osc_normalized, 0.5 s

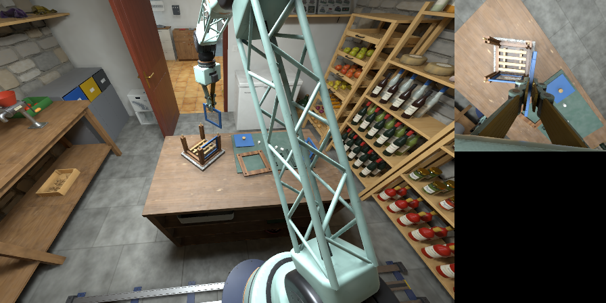R 912 233 1208, -1 -2 -100, 68 -73 1, 6. Base. Head -5 47. Camera 60 204 1707, 68 -6 -73, -8 -100 0

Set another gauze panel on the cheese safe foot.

[0.035, 0.150, -0.156, 0.002, -0.007, 0.047, 1.00, 0.000, 0.000, 0.000, 0.000, 0.000]
